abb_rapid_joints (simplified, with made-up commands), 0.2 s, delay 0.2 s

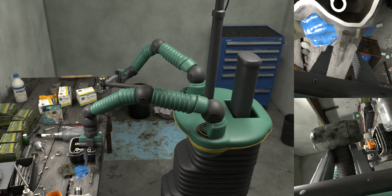R joints 48 65 5 78 80 92 128, 587 -347 251, 59 81 0, -1 0 -100, 33. L joints -9 72 9 51 -34 66 119, 639 163 60, 1 38 -93, -100 -1 -1, 42. Torso joints 697. Base. Camera 402 1268 1048, -3 -87 -49, -100 4 0
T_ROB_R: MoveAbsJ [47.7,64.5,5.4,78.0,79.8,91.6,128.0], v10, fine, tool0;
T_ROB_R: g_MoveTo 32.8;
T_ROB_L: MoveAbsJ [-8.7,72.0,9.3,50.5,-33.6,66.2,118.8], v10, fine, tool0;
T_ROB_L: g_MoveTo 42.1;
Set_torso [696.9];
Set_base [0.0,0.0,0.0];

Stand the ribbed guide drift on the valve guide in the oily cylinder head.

T_ROB_R: MoveAbsJ [47.7,64.2,5.5,78.4,79.9,91.7,127.7], v20, fine, tool0;
T_ROB_R: g_MoveTo 0.0;
T_ROB_L: MoveAbsJ [-8.6,73.2,9.1,49.9,-33.6,65.5,118.9], v40, fine, tool0;
T_ROB_L: g_MoveTo 36.7;
Set_base [0.0,0.1,0.0];
